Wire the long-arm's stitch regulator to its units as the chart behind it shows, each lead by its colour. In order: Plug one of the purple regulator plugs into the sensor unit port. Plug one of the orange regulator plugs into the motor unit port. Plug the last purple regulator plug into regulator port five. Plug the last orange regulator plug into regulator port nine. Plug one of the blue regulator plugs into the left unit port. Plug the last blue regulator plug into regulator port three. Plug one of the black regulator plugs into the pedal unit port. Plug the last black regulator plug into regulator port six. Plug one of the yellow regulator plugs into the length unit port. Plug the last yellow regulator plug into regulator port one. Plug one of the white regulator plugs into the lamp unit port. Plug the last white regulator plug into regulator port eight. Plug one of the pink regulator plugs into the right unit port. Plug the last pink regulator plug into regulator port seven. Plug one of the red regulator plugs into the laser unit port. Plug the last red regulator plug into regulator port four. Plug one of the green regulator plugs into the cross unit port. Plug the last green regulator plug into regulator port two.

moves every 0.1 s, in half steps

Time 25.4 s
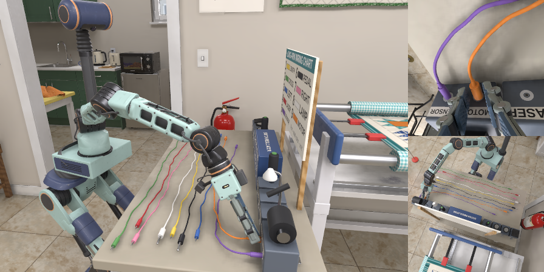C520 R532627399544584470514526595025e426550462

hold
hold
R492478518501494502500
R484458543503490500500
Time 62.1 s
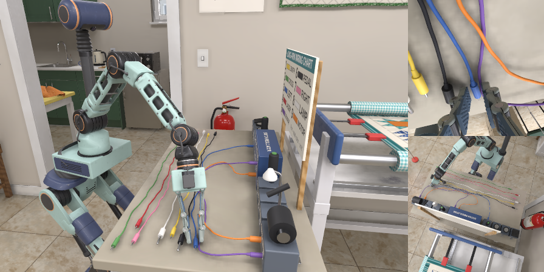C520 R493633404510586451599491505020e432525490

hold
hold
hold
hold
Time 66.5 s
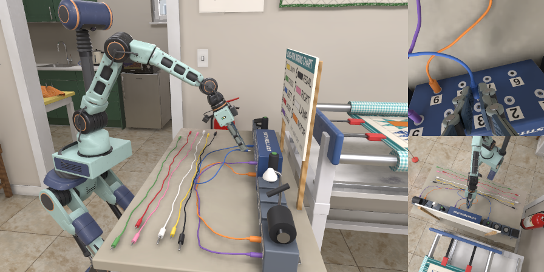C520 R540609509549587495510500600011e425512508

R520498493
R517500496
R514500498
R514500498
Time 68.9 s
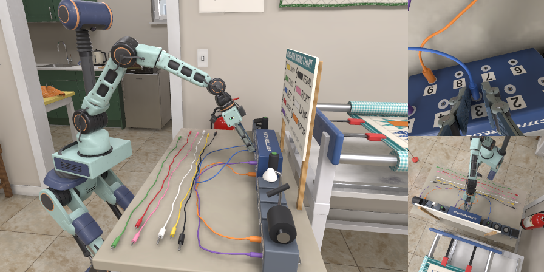C520 R547609508550587496509500600021e430515507

R500500497
hold
hold
hold
R486480515498496501500
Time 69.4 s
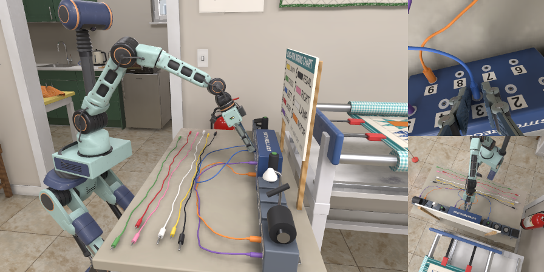C520 R547609507550587496509500600021e430515507

R474462534498488501500
R464464568500474500500
R460484601501460502500
R460498619500454500500
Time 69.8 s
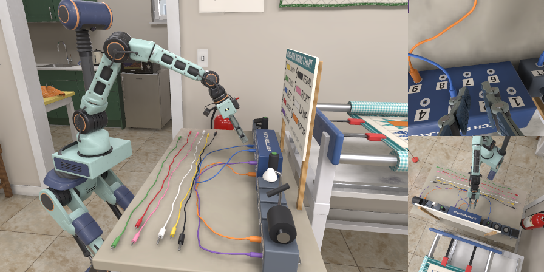C520 R539603521549587505491500600021e423511508

R465508621500454500503
R469514623501452502500
R470518624501452502500e517514486
R472518620501454502500
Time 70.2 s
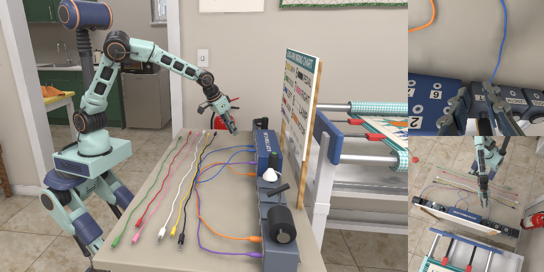C520 R532605548545587521457500590024e423511507

R472520620501452502500
R472520623500452500500
R472520620502454499500
R470520621503454500500
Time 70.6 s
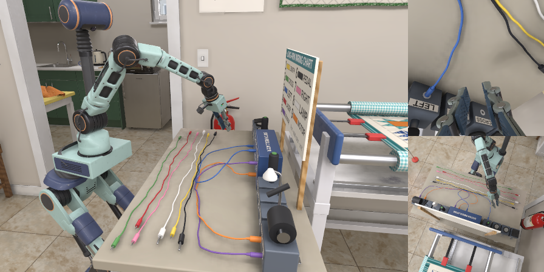C520 R525609574535587535428501570024e431516508

R470520621501454502500
R472520623500454500500
R470522618502454499500
R474524610502456499500
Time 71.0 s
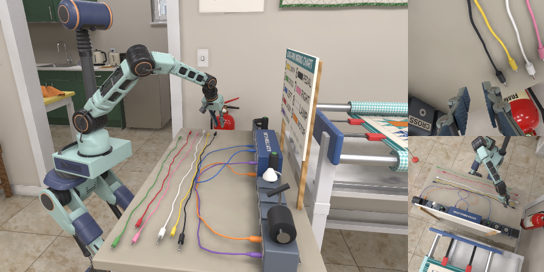C520 R519614601520587545409500541024e443525513

R476524598500462500500
R482522571500474500500
R488520545501484502500
R496510520503492500500
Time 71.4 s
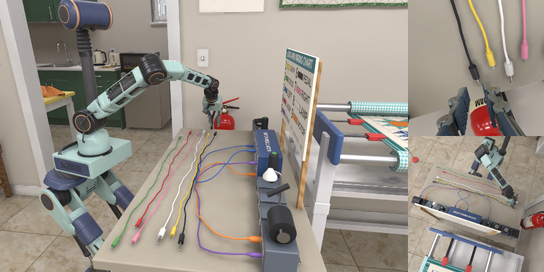C520 R515619617510587549402500520024e451533520

hold
hold
hold
R504514505
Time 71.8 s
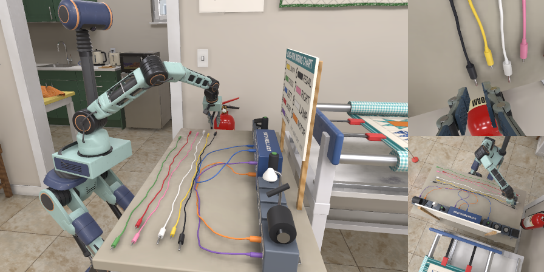C520 R515619618509586550402500519024e451534520

R506528510499500498500
R506546510e518526508
R502556509500498500500
R503548503
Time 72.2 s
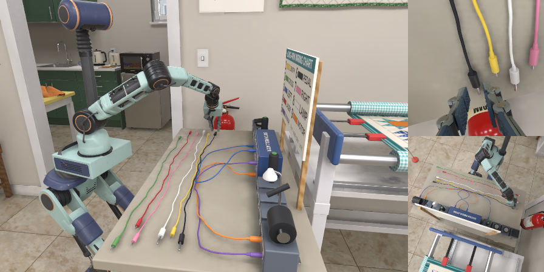C520 R516628619509587549402500518024e455539522

R501532502500500500500
R499520498
R499514498
R500506500
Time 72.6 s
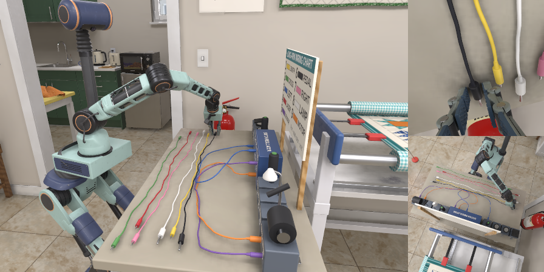C520 R516633620509586549402500518024e456541522

hold
R500506500500500500476
hold
hold
hold
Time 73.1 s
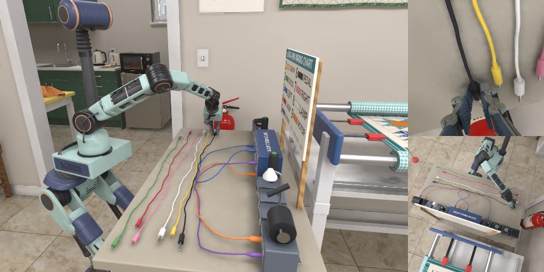C520 R515633620509586550402500518015e456542522

hold
hold
hold
hold
R503480500500504500500
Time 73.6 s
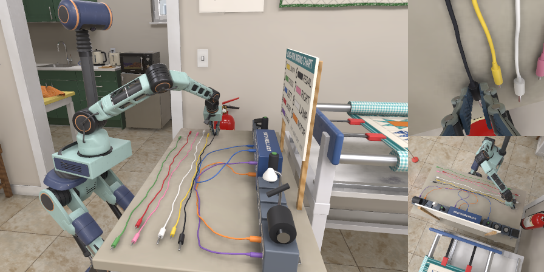C520 R515633620509586550402500518014e456542522

R502456499501512502500
R500446503505526506500
R505456503509542508500
R515470505514548509500
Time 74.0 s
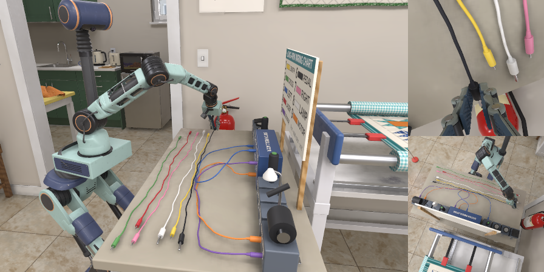C520 R516624620515585550407495536014e451533523

R524478506514550509500
R531486508514550509500
R533490511514550509500
R535492512514550509500
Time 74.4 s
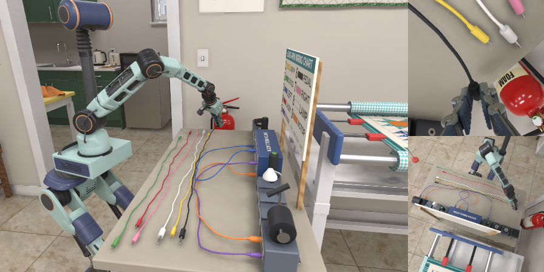C520 R522620622528582551428484567014e447527528

R536496514512550508500
R539498514512550508500
R540498516514550509500
R544498517514550509500
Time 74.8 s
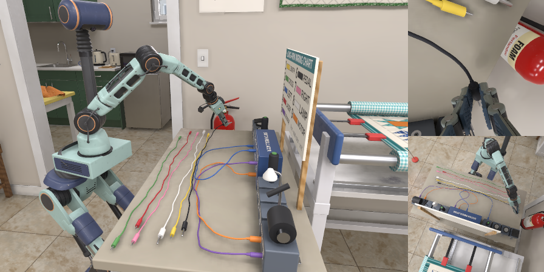C520 R531620625540579545459472587014e443525541

R543500516512550508500
R544502517512550508500
R545504519514550509500
R547510517512544508500
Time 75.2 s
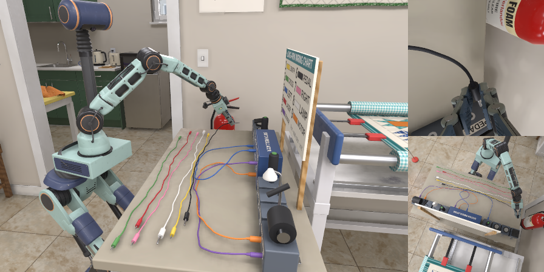C520 R540620629550579536495461592014e441527556

R546516513508536506500
R538524507505522503500
R527530500
R513520497
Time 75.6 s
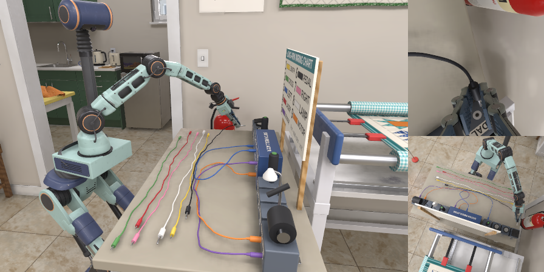C520 R549625630553579530513458590014e444535564

R504506499
hold
hold
hold
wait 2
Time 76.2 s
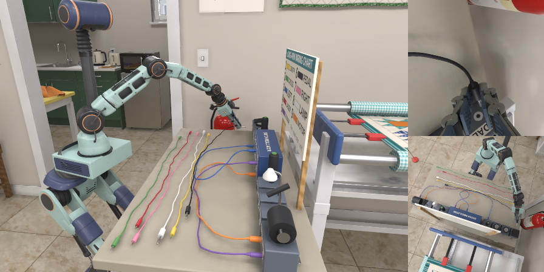C520 R549626630553579530512458590014e445535564

R511504491
R522506483
R528508481
R525506486
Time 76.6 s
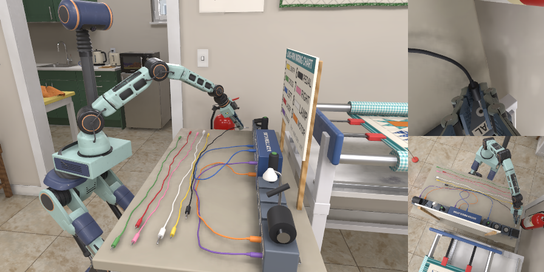C520 R552627628553579530512458590014e447538563

R523502490
R517500496
R514500498
R514500498
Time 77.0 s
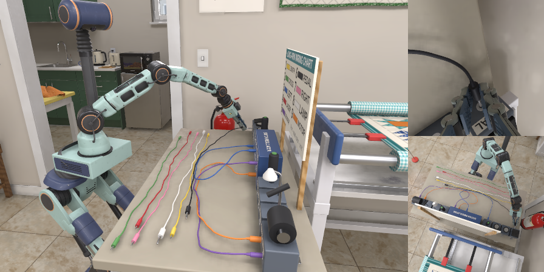C520 R557627626553579530512458590014e450541562

R521502497
R526498496
R526498493500502497500
R532496491
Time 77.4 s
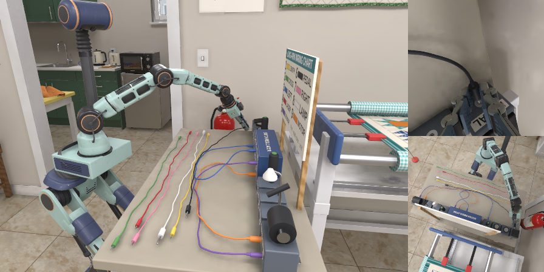C520 R560628626552580530512458590014e452545562

R536496490
R538496488
R536496490
hold
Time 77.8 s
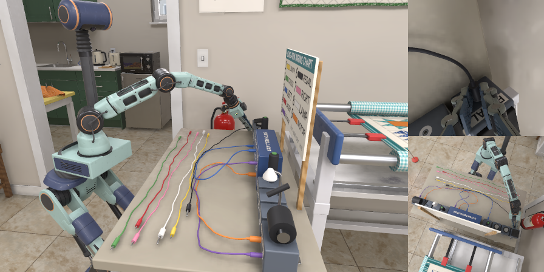C520 R565628625552580530512458590014e455550562

hold
R522496492
hold
R523496490
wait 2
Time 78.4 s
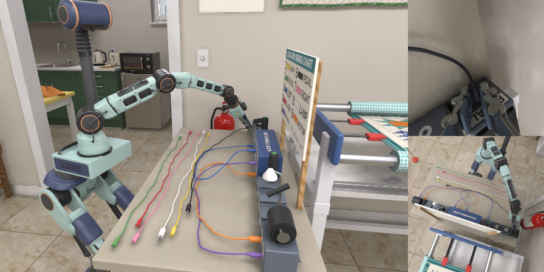C520 R565628625552580531512458590014e455550562

R509496495
R499498498499502496500
R496498498
R496498498
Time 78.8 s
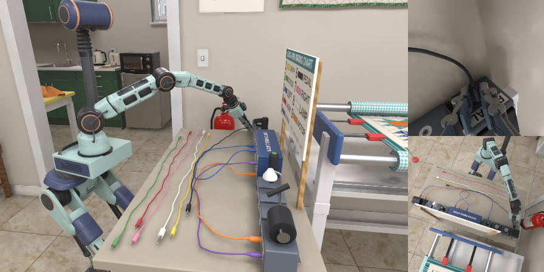C520 R565628625553579530512458590014e454548562

hold
hold
R500498500500500500500
hold
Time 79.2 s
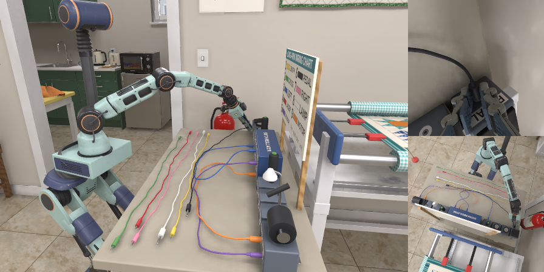C520 R565628625553579530512458590014e454549562

hold
hold
R497498500500500500510
hold
hold
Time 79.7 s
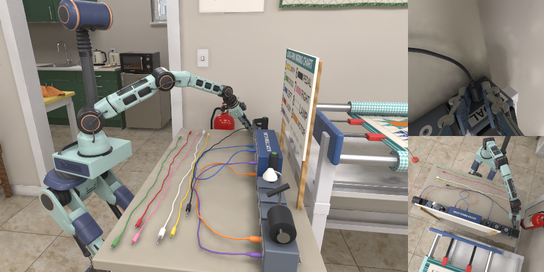C520 R564627625553579530512458590025e454548562

hold
hold
hold
R485480486498504501500
R468460467500508503500
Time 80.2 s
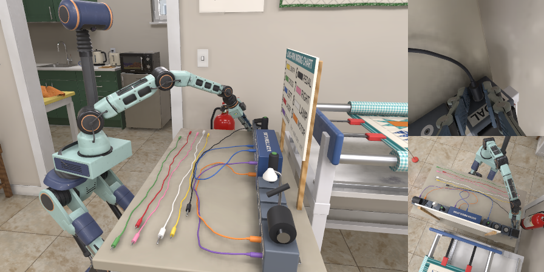C520 R563627624553579529513458590025e453546562

R455446436498516504500
R447456408495522507500
R445464394494526508500
R446472386492528509500
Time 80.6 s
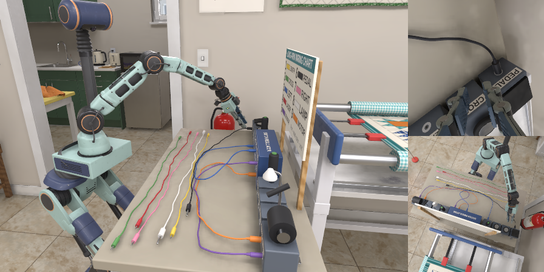C520 R553616607554581520528460588025e441527556

R449480383492528509500
R450484382492528509500
R450486382492528509500
R450488382492530509500
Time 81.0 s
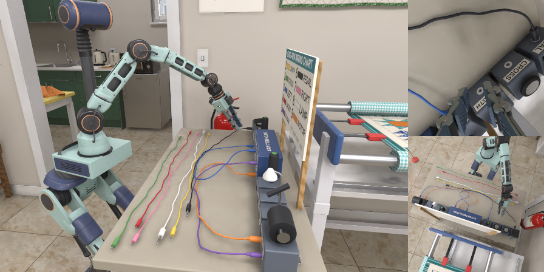C520 R542612581552585505547466582025e430515552

R450490382494530508500
R449492380494528508500
R450492382492528509500
R452494380492528509500
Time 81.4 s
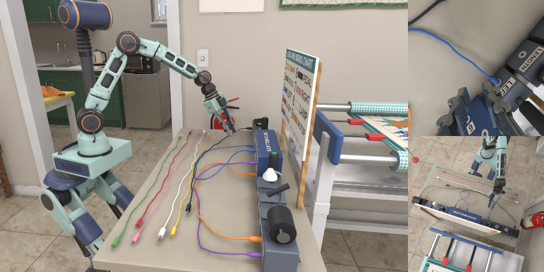C520 R531610556547588491565473571025e421508547

R453496385491528508500
R452496383492528507500
R453496385494528508500
R453498382494528508500
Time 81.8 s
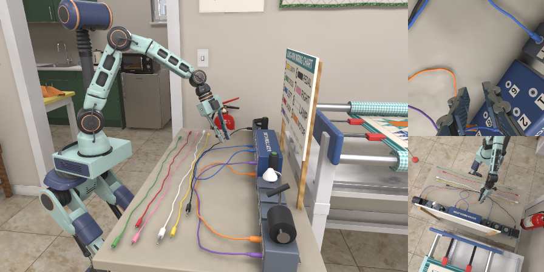C520 R521609531540589478579479557025e415505542

R452498380494528508500
R450498382494528508500
R453500385492528507500
R452504383492530509500
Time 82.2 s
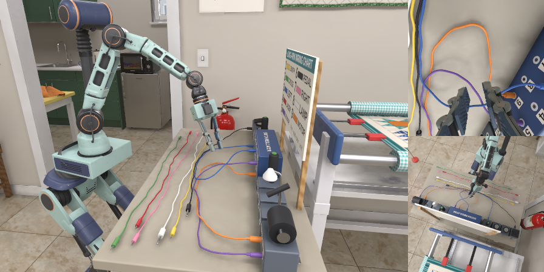C520 R510609505529590467590486540025e413503538

R453502382494528508500
R454504383492526507500
R452506380492528507500
R453508385494528508500
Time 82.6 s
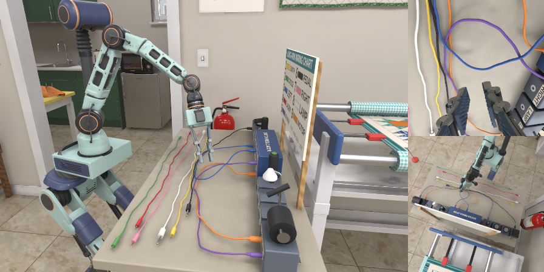C520 R500609479516589458597492521025e416504534

R454512383494528508500
R453520385492528507500
R460528399492524507500
R465534414494522505500
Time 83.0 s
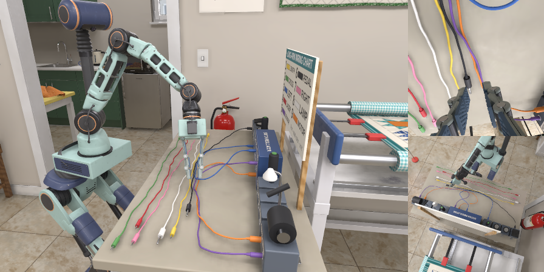C520 R490614455502588452600498501025e424508529

R477534437495516504500
R487528464497508503500
R494518484497504500500
hold
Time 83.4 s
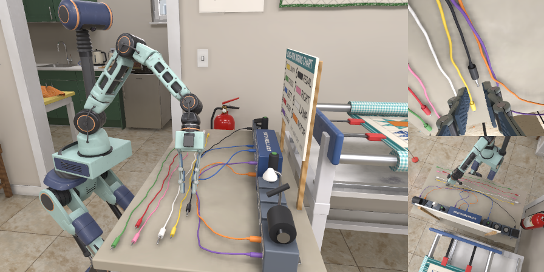C520 R486620445496587450600500492025e430512527

hold
hold
R502512496
R501526492
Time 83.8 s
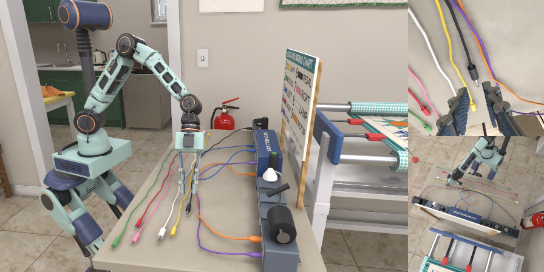C520 R487621445496587450600500492025e431513527

R501542492
R500550494
R500542497
R500528500
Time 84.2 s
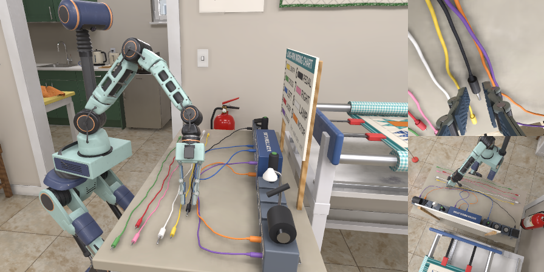C520 R487630444496587450600500492025e436517526

R498518501
R500514500
hold
hold
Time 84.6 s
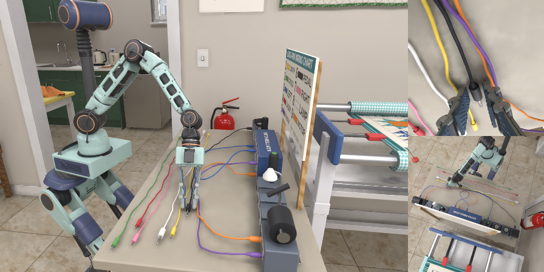C520 R487633444496587450600500493025e438518526

R500500500500500500475
hold
hold
hold
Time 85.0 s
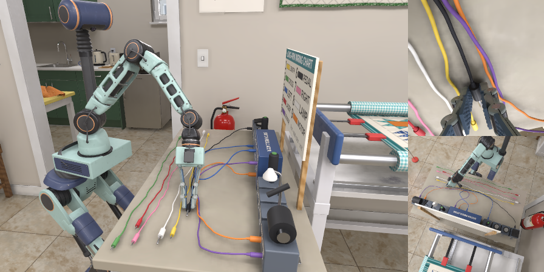C520 R487633444496587450600500493015e438518526

hold
hold
hold
hold
R498472501500496500500
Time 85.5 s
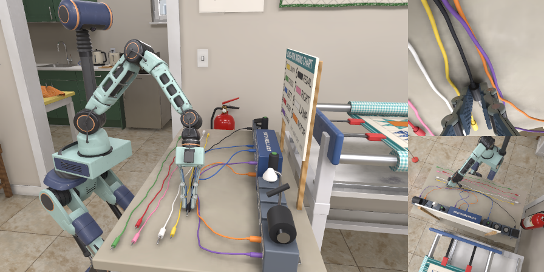C520 R487633444496587450600500493014e438518526

R501442507500490500500
R508420533500478500500
R520416562501464502500
R531426587501456502500
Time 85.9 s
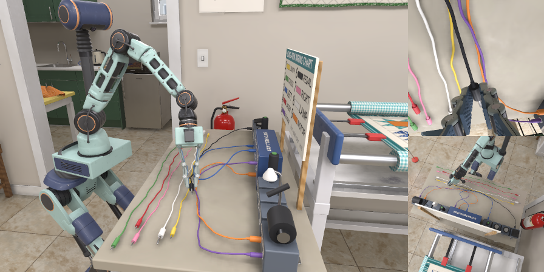C520 R489617451505587450600500510014e425509528

R540442598501452502500
R546456605498450501500
R549466608500450500500
R553476610501450502500
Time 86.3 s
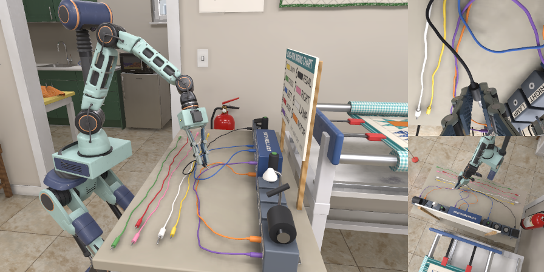C520 R499606476524587456587500549014e411502532

R557482612501448502500
R559488610500448500500
R560494609502446499500
R562494608503446500500
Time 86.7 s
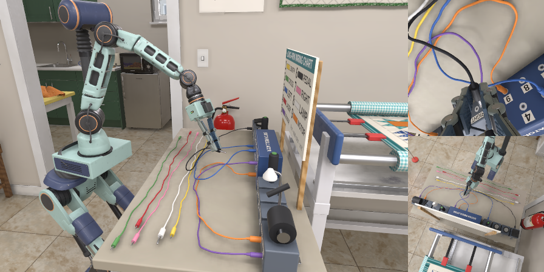C520 R512604500539587469561501579014e408501533

R565492608503446500500
R566488607502446499500
R568486603500448500500
R569494586500456500500
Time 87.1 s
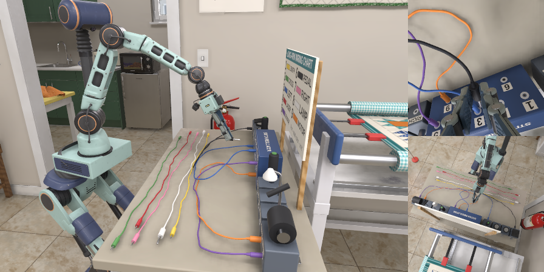C520 R527601523547587486526501596014e413503533

R570504569503464500500
R555514539502478499500
R539518517
R520514504
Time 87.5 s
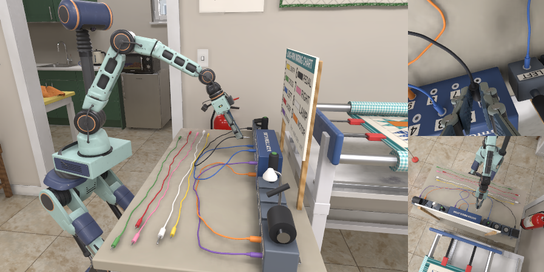C520 R537604531548587493513500599014e422507532

hold
R499500498
hold
R502502499
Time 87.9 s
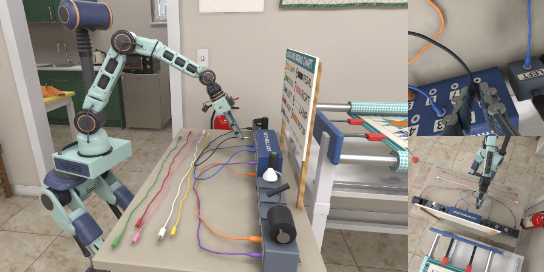C520 R538605531549587493513500599014e423508533

R509510498
R516522497
R513540497
R507556499
